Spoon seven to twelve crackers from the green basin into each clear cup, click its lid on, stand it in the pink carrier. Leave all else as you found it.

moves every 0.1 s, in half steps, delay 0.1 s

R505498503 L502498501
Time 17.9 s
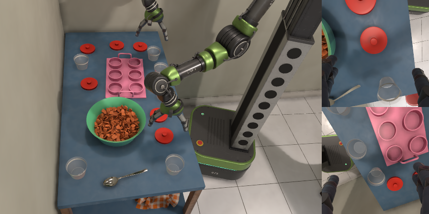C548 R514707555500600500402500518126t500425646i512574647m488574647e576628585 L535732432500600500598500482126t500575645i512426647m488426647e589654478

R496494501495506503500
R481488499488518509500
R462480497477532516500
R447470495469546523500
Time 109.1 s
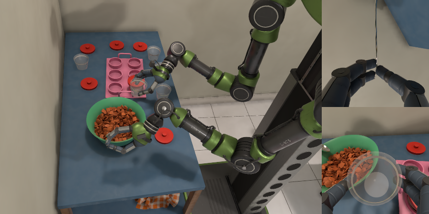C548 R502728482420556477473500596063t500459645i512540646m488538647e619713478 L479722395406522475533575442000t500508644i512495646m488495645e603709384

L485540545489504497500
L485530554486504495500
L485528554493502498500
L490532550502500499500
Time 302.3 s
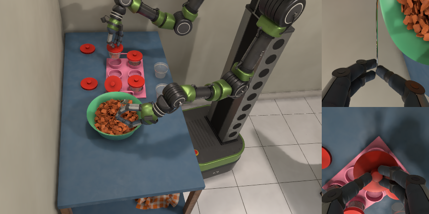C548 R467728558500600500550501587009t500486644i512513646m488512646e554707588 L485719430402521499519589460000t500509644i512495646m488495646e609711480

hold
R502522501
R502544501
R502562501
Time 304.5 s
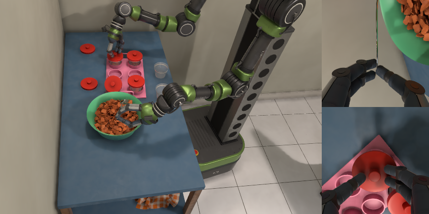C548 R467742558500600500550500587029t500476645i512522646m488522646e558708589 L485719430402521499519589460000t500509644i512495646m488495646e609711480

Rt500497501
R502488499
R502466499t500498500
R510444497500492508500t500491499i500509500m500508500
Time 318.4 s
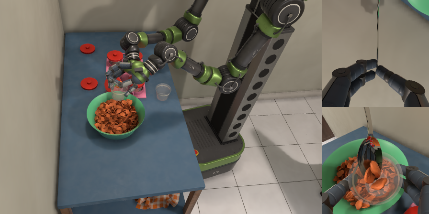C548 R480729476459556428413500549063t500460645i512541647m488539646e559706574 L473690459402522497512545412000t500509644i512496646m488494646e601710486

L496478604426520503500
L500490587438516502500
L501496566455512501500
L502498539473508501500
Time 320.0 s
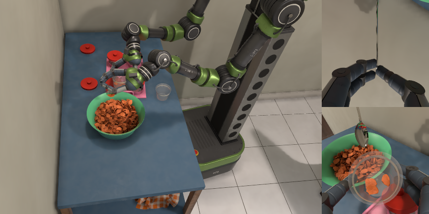C548 R480728496459556428413500549063t500460645i512541647m488539646e564710582 L467699453402517490516539409000t500509644i512495646m488495646e600709487

L490584542482502501500
L496554526487504499500
hold
hold
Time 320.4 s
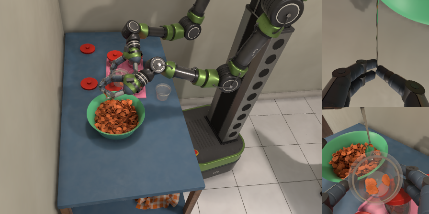C548 R480728497459556428413500549063t500460645i512541647m488539646e565710583 L465710459402516490515531406000t500509644i512495646m488495646e602710489

R502498501
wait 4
L503498497
hold
hold
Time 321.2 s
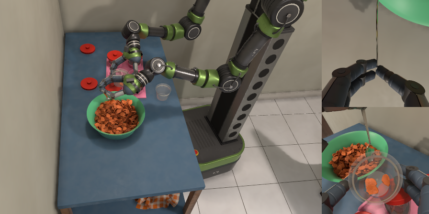C548 R480728497459556428413500549063t500460645i512541647m488539646e565710583 L465710459402516490515531406000t500509644i512495646m488495646e602710489

hold
hold
L503522497
L504542491
L504556476500498500500
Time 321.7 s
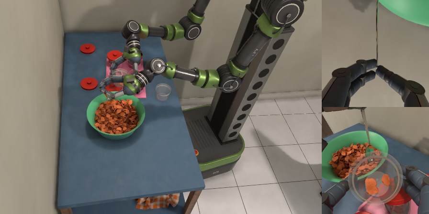C548 R480728497459556428413500549063t500460645i512541647m488539646e565710583 L465711458402516490515531406000t500509644i512495646m488495646e602710489

L505548457502498501500
L509530432511496501500
R502498499 L511508408519496501500
L516484388536492503500
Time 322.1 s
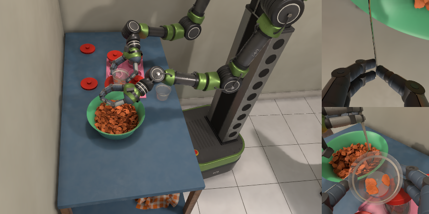C548 R480728498459556428413500549063t500460645i512541647m488539646e565710583 L466719452402516489516533407000t500508644i512494646m488495645e603710487

L519474373549490504500
L525494357564486506500
L527526350572484506500
L527556373566486506500
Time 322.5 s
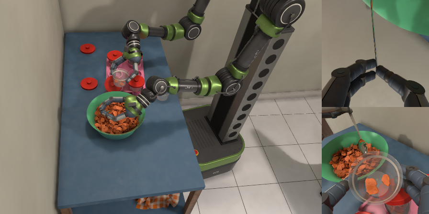C548 R480728497459556428413500549063t500460645i512541647m488539646e565710583 L469717432402516488519555419000t500508644i512494646m488495645e601709482

L521564412553488505500
L511556470525494502500
L501538518502498499500
L495526553483504498500
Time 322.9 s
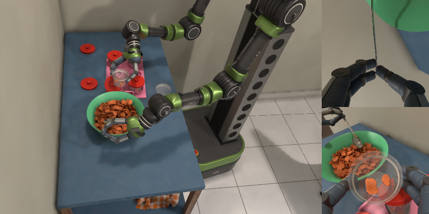C548 R480728497459556428413500549063t500460645i512541647m488539646e565710583 L472727414402517487522579442000t500508644i512494646m488495645e598708475

L491518568477504498500
L490514573479504497500
L491512570t500476486i500523487m500523487
L497512559498502501500
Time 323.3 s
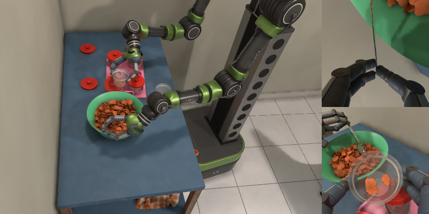C548 R480728497459556428413500549063t500460645i512541647m488539646e565710583 L471731424402517487522572434000t500508644i512494646m488495645e600709479

L501514545509500502500
L505512526519496501500
L507506511525494502500
L508496500530494503500
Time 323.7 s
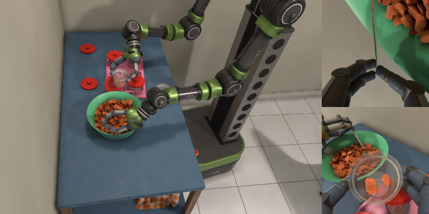C548 R480728497459556428413500549063t500460645i512541647m488539646e565710583 L470733432402517487522574436000t500508644i512495646m488495645e602710481

L510488491530494503500
L511484485532494502500
L513480480532494504500
L515480479534494504500
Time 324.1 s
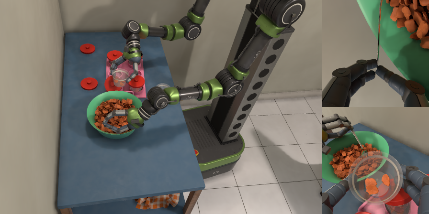C548 R480728497459556428413500549063t500460645i512541647m488539646e565710583 L472733431403518486523584450000t500509644i512496646m488494646e602710481

L523482477536494503500
L534480479536496503500
L548478479534498504500
L561480488526502504500
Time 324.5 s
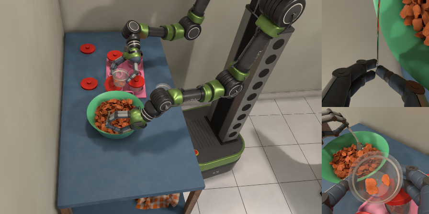C548 R480728497459556428413500549063t500460645i512541647m488539646e565710583 L475730427403519486522592469000t500509644i512496646m488494646e603709479

L569480494518506506500
L567486503510510506500
L557488506503510505500
L537494507499508504500
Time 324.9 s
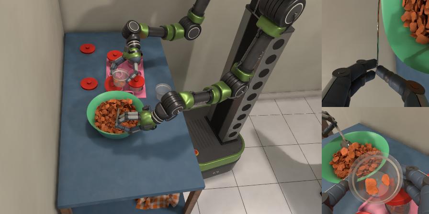C548 R480728497459556428413500549063t500460645i512541647m488539646e565710583 L485727426402518491519596481000t500509644i512496646m488494646e609711480

hold
hold
Li500521488m500525485
L502498501
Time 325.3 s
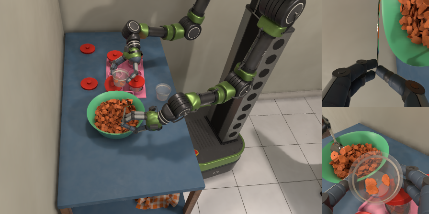C548 R480728497459556428413500549063t500460645i512541647m488539646e565710583 L490726427401516494517596480000t500509644i512496646m488494646e613712481

hold
hold
L493478498501500498500
R501498498 L482454494501500496500
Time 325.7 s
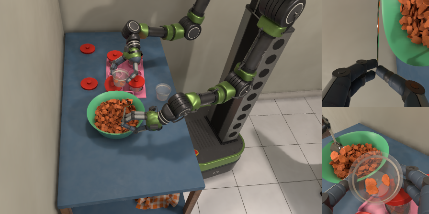C548 R480728497459556428413500549063t500460645i512541647m488539646e565710583 L490726427401516494517596479000t500509644i512496646m488494646e613712481

R500500477 L468424488502500491500
R500502452 L462406487501500489500
R501502425 L459396500497500488500
R502502411 L460402523493502489500
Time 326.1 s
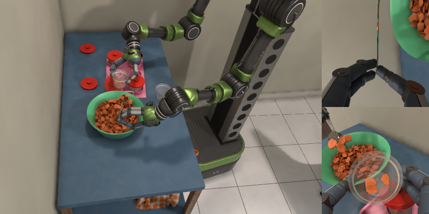C548 R480728494459556428413500549063t500460645i512541647m488539646e564709582 L486716425402520494520596480000t500509644i512496646m488494646e607710477

R502500413 L471422555484504494500
R502502429 L479444580477506498500
R503500458 L483458587459510500500
R503498481 L482460583444516500500
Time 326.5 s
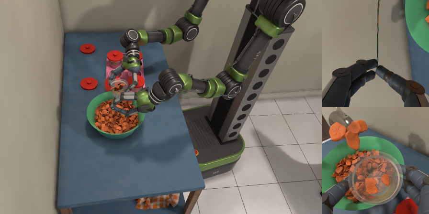C548 R480729480459556428413500549063t500460645i512541647m488539646e560707576 L480703431403524494525593473000t500509644i512496646m488494646e599708476

L479458580430520502500
L478454582424520501500
L478452590420522502500
L480448598418522501500
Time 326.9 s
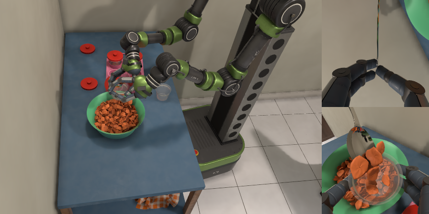C548 R480729477459556428413500549063t500460645i512541647m488539646e559706574 L476696445403523495521577439000t500509644i512496646m488494646e600709482

L485454607416522501500
L490460612416522501500
L494470611420522502500
L496478604426520503500
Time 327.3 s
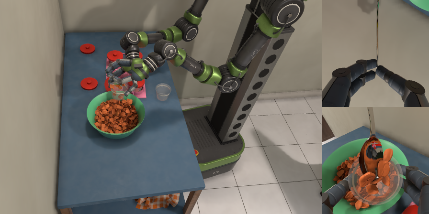C548 R480729477459556428413500549063t500460645i512541647m488539646e559706574 L472689462402521497511539408000t500509644i512496646m488494646e601710488

L499490585440516501500
L500496564457512501500
L501498537475508500500
L502494514490504501500
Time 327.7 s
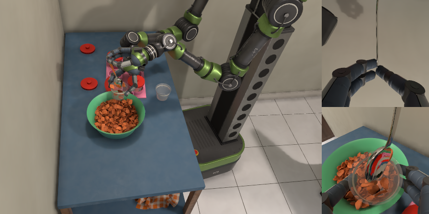C548 R480729477459556428413500549063t500460645i512541647m488539646e559706574 L472686477402521499501502400000t500509644i512495646m488494646e604711492

L503474481511498501500
R501498504 L503452448529492501500
R501498518 L503436394552486501500
R501498537 L503446354566484499500
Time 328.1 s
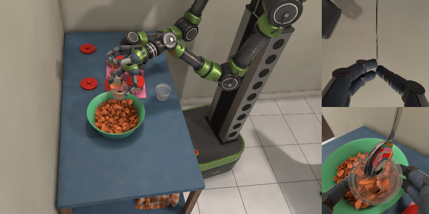C548 R480729477459556428413500549063t500460645i512541647m488539646e559706574 L472683476402521499501504400000t500509644i512495646m488494646e603710492

R502496557 L506496350564492500500
R504494569 L506556379550504501500
R503494576 L505604449528518503500
R503494576 L504622515508526506500
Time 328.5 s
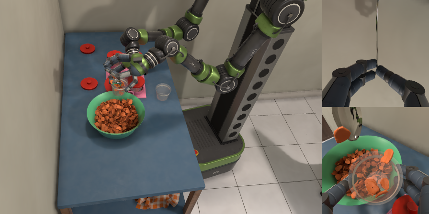C548 R480729485459556428413500549063t500460645i512541647m488539646e561708578 L472680453402520502506537407000t500509644i512495646m488494646e597708484

R501496568 L504620563492528508500
R502496555 L505612575482522509500
R502498532 L505596559479514507500
R502498516 L505580536483508505500
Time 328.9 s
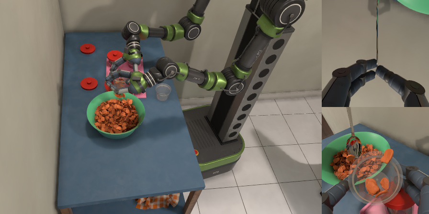C548 R480728496459556428413500549063t500460645i512541647m488539646e565710583 L472700459403516516491538408000t500509644i512495646m488494646e608711486

L505552517
hold
hold
hold
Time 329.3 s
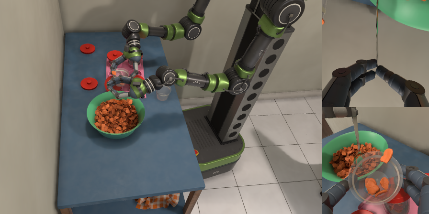C548 R480728498459556428413500549063t500460645i512541647m488539646e565710583 L473711463403516518487530406000t500509644i512495646m488494646e612712488

hold
hold
hold
L501522496
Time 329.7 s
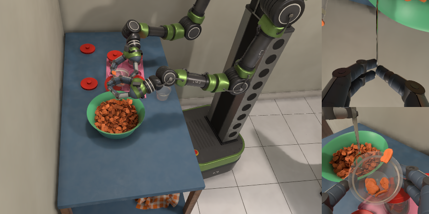C548 R480728498459556428413500549063t500460645i512541647m488539646e565710583 L473711463403516518487530406000t500509644i512495646m488494646e612712488

L499542490
L496550468502500499500
L490538447504500499500
L486518421512498497500
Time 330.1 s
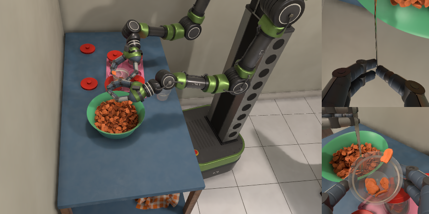C548 R480728498459556428413500549063t500460645i512541647m488539646e565710583 L472717462403516519487531406000t500509644i512495646m488495646e612712487

L483502401519494495500
L482482383535490491500i500524486
L482476368550486487500
L481496354563482481500
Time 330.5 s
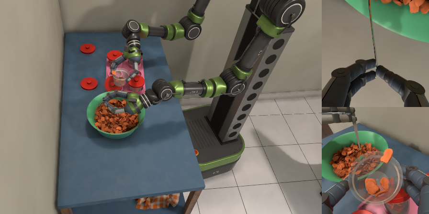C548 R480728498459556428413500549063t500460645i512541647m488539646e565710583 L469719446403516518490541409000t500508644i512494646m488496645e606711483

L482530350568478476500
L486558374560478476500
L494566415546482480500
L501558473522490488500
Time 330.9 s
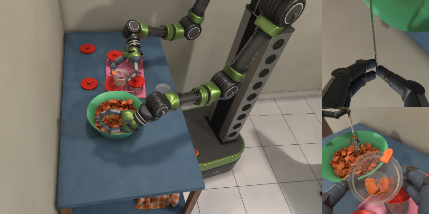C548 R480728498459556428413500549063t500460645i512541647m488539646e565710583 L466722422403521514506571430000t500509644i512494646m488496645e593705471

L506542521501498496500
L506528554486504502500
L507520568480506503500
L509512574480506503500
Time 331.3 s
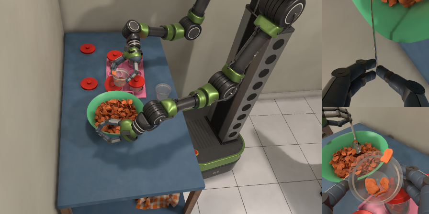C548 R480728498459556428413500549063t500460645i512541647m488539646e565710583 L466731421404524512511576436000t500509644i512494646m488495646e592704470

L511508574485504504500
L512508561496500501500
L512510545508498500500
L510506522518496497500
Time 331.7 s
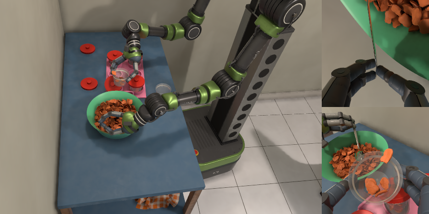C548 R480728498459556428413500549063t500460645i512541647m488539646e565710583 L468733432404524512508570429000t500509644i512494646m488496645e598708476

L510498506524494496500
L509490494526492495500
L509482487528492495500
L510480481531492494500
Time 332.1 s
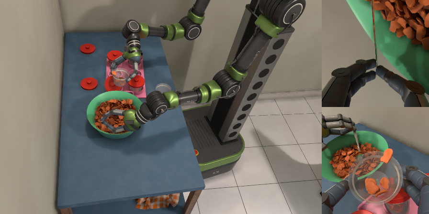C548 R480728498459556428413500549063t500460645i512541647m488539646e565710583 L469733435404525512512578438000t500509644i512495646m488495646e598708477

L510482475536490495500
L519484468540488494500
L529484470540484494500
L555478471537478499500
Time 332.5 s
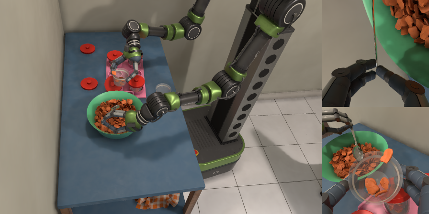C548 R480728498459556428413500549063t500460645i512541647m488539646e565710583 L471731431404525511518588455000t500509644i512495646m488495646e597707474

L577476478532474504500
L593478492522472513500
L593482507513472517500
L567490511
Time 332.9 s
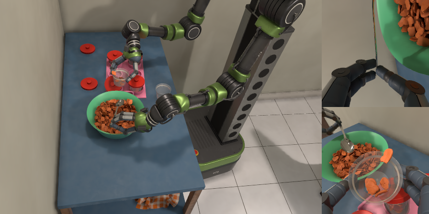C548 R480728498459556428413500549063t500460645i512541647m488539646e565710583 L482727426403522502521595476000t500509644i512495646m488495646e604710476

L536494509500490508500
hold
hold
L500500500501500502500
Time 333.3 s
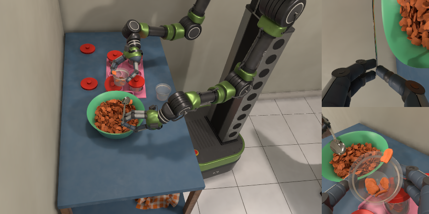C548 R480728498459556428413500549063t500460645i512541647m488539646e565710583 L490726428402516494517596479000t500509644i512495646m488495646e613712482

L502498501
hold
hold
hold
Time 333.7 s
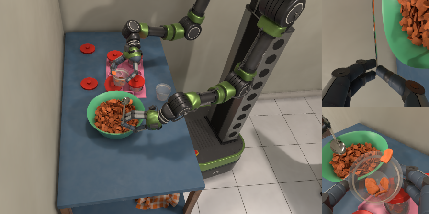C548 R480728498459556428413500549063t500460645i512541647m488539646e565710583 L490726428401516494517596479000t500509644i512495646m488495646e613712482

hold
L501500502
L501500502
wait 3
L471476493493506496500
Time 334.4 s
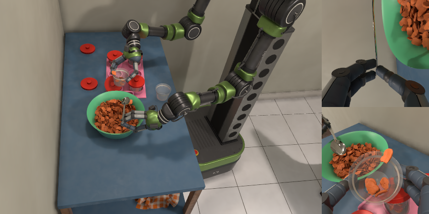C548 R480728498459556428413500549063t500460645i512541647m488539646e565710583 L490726428401516494517596479000t500509644i512495646m488495646e613712482

R501498498 L440450483486512493500
R500500477 L404420471477520490500
R500500452 L384406466474524486500
R500500430 L371398465469526483500
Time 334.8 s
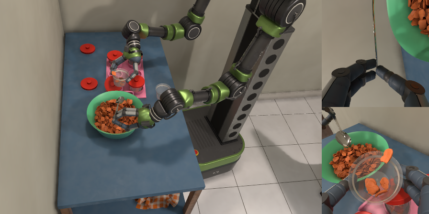C548 R480728496459556428413500549063t500460645i512541647m488539646e565710583 L479718425402520500519593470000t500509644i512495646m488495646e605710477

R502500419 L369398472469526483500
R503500415 L379406494469524485500
R503500415 L396422521474522488500t500476487
R502498421 L433456551483514492500
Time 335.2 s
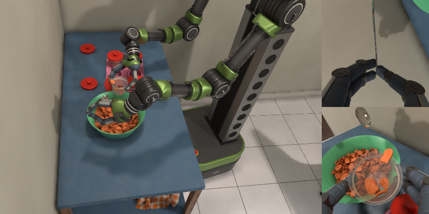C548 R480729483459556428413500549063t500460645i512541647m488539646e561708578 L457703420405530510521584451000t500509644i512495646m488495646e581698465

R503498433 L470488566
R503498458 L497520559
L508534537
L513542519
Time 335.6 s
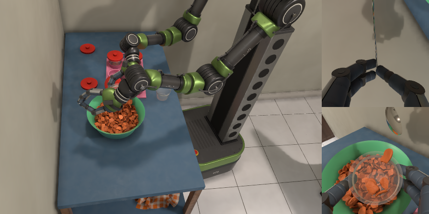C548 R480729472459556428413500549063t500460645i512541647m488539646e558705572 L451701430407533513521581445000t500509644i512495646m488495646e574694466

L517540510
L525528510
R501498502 L530510511
L530494511
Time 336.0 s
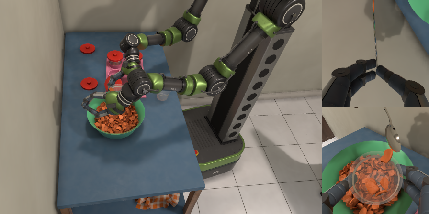C548 R480729472459556428413500549063t500460645i512541647m488539646e557705572 L454707432406533513521581446000t500509644i512495646m488495646e578697469

L523482510
L523480510
L523480510
L523480510
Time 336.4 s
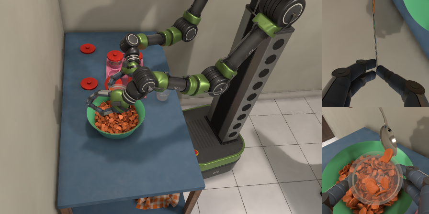C548 R480729472459556428413500549063t500460645i512541646m488539646e557705572 L458705433406533513521581446000t500509644i512495646m488495646e581699470

L520476507
L517470502
L512466491
L506468467
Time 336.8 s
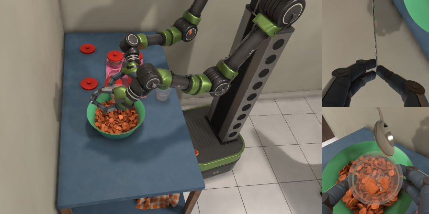C548 R480729472459556428413500549063t500460645i512541646m488539646e557705572 L461701434406533513521581446000t500509644i512495646m488495646e583700471

L504476443
L501484432
R501498504 L504490437
R502498524 L520508464501496502500
